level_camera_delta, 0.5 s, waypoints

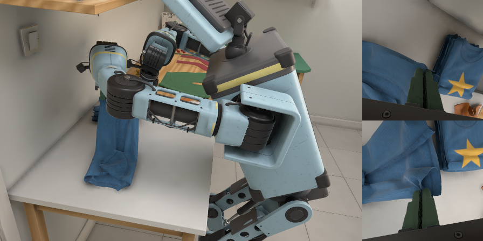R -128 482 1019, -30 91 29, 0 -30 95, 2. L -267 483 1018, -17 94 28, -2 -29 96, 2. Base. Camera 691, 4 49 87, 100 -9 0

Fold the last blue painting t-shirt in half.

R500468498505500500498 L500468498506500500498
